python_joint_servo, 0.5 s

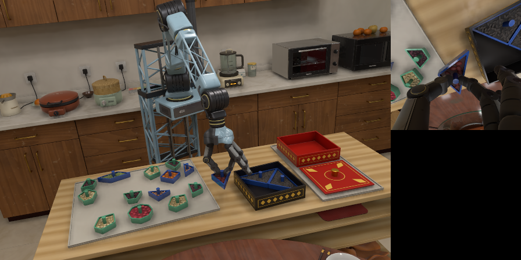R joints 30 38 17 98 -18 37 -48, 759 -226 131, 15 -6 -99, 71 70 6, 9, tips 0 -18 175, 30 95 176, 0 14 178, -30 108 170. Torso joints 483. Base. Camera 1674 -870 782, -79 47 -39, 54 84 -9
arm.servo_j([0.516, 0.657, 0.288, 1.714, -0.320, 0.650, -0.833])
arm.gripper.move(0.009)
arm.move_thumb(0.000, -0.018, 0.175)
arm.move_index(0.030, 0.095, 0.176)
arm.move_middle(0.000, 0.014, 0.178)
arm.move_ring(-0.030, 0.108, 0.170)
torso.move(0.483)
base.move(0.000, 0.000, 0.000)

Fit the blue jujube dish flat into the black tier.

arm.servo_j([0.586, 0.723, 0.432, 1.635, -0.365, 0.696, -1.170])
arm.gripper.move(0.000)
arm.move_thumb(0.000, -0.010, 0.173)
arm.move_index(0.030, 0.096, 0.176)
arm.move_middle(0.000, 0.003, 0.173)
